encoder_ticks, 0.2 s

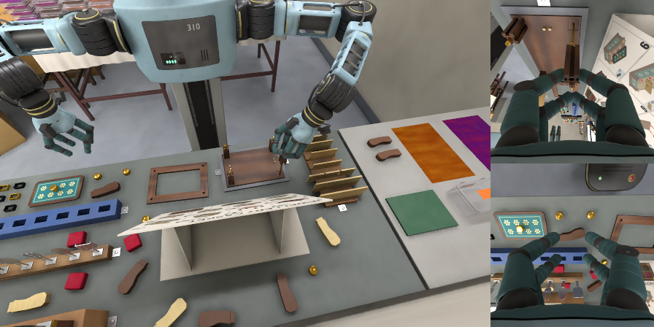R joints 92 98 -84 137 96 -95 -50, 313 -339 181, 0 0 -100, 0 100 0, 33, tips 19 -25 131, 19 25 131, -19 25 131, -19 -25 131. L joints 97 77 -101 114 -66 70 32, 415 230 151, -2 -48 -88, 100 1 -3, 12, tips 19 13 130, 19 -15 130, -19 -5 127, -19 5 127. Torso joints 678. Base. Camera 809 54 691, -56 10 -82, 18 98 -1
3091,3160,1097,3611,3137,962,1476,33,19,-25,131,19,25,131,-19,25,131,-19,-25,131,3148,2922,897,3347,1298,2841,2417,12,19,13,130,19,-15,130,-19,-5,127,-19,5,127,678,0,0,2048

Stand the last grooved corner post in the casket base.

3091,3160,1097,3611,3137,962,1476,33,19,-25,131,19,25,131,-19,24,131,-19,-24,131,3138,2920,893,3340,1302,2837,2401,0,19,-14,114,19,25,101,-19,23,105,-19,-24,104,678,0,0,2048
